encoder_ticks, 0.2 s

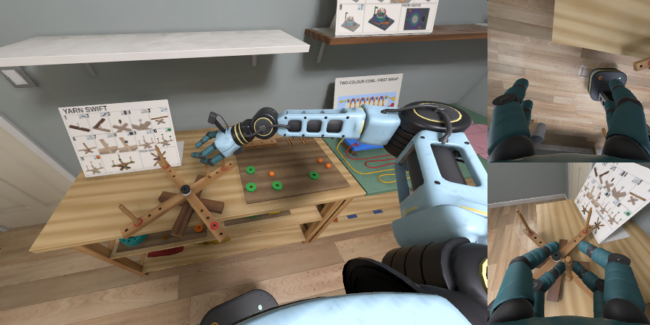R joints 99 52 -103 111 -71 26 -109, 521 -25 242, 34 77 -54, 91 -40 0, 26, tips 19 -21 131, 19 21 131, -19 11 132, -19 -11 132. L joints 111 80 -92 83 -89 109 -87, 430 517 282, 0 0 -100, 0 -100 0, 112, tips 19 66 131, 19 -66 131, -19 -66 131, -19 66 131. Torso joints 691. Base. Head -19 46. Camera 129 -25 592, 65 -23 -73, -33 -94 0
3174,2641,871,3310,1237,2343,810,26,19,-21,131,19,21,131,-19,11,132,-19,-11,132,3314,2962,997,2990,1039,3287,1055,112,19,66,131,19,-66,131,-19,-66,131,-19,66,131,691,0,0,2048,1828,2576

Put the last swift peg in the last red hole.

3152,2683,909,3405,1322,2393,684,26,19,-21,131,19,21,131,-19,-3,126,-19,2,126,3316,2960,998,2989,1038,3290,1054,112,19,66,131,19,-66,131,-19,-66,131,-19,66,131,689,0,0,2048,1827,2577
